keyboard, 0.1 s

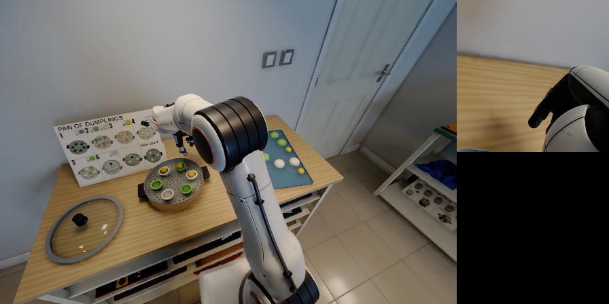R -200 616 663, -1 100 0, 33 0 94, 27, tips 21 33 177, 22 101 178, 9 62 106, -14 57 93, -30 55 84. Base. Camera 748, 0 70 72, 100 0 0

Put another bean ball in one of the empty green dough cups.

> d18 w15 e2 x1
